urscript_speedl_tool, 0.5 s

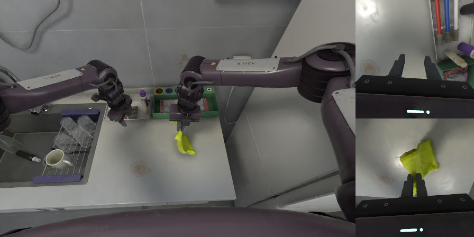R 12 603 360, -15 99 -7, 99 15 6, 6. L -232 642 428, -1 100 9, 29 -8 95, 42. Base. Camera 769, 0 83 56, 100 0 0

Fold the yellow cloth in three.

speedl(in_tool([0.005, -0.063, 0.106, 0.12, 0.05, -0.01]), a=5) # right
rq_move(239) # right
speedl(in_tool([0.000, 0.000, 0.000, 0.00, 0.00, 0.00]), a=5) # left
rq_move(158) # left
set_base([0.000, 0.000, 0.000])
